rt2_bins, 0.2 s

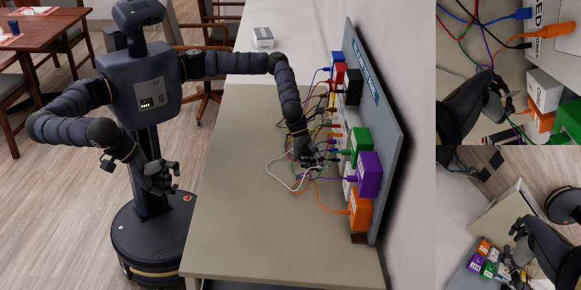R 704 -178 307, 45 86 -23, -9 -21 -97, 14, tips 17 27 106, 17 67 108, 6 44 75, -10 40 66, -21 39 59. L 696 346 97, 95 -13 -30, 28 -16 95, 1, tips 18 -34 106, 18 -56 108, 6 -45 63, -10 -43 56, -22 -42 51. Base. Camera 1413 -488 941, -71 42 -57, 54 84 -4

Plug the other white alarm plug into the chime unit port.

0 128 128 128 128 128 128 218 128 128 128 128 128 128 128 128 128 128 128 128 128 128 128 147 129 110 128 128 128 255 128 127 127 129 130 127 128 128 128 128 128 128 128 128 128 128 128 128
